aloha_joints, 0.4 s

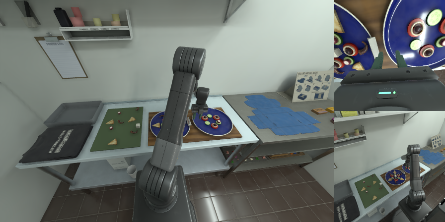R joints 29 47 81 0 52 -24, 495 -320 95, 0 0 -100, -8 -100 0, 35. Torso joints 520. Base. Head -7 42. Camera -85 -12 718, 74 -9 -67, -12 -99 0
[0.510, 0.820, 1.413, -0.006, 0.906, -0.423, 0.32, 0.520, 0.000, 0.000, 0.000, -0.120, 0.733]

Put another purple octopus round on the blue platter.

[0.293, 0.737, 1.588, 0.000, 0.817, -0.210, 0.32, 0.520, 0.000, 0.000, 0.000, -0.118, 0.733]
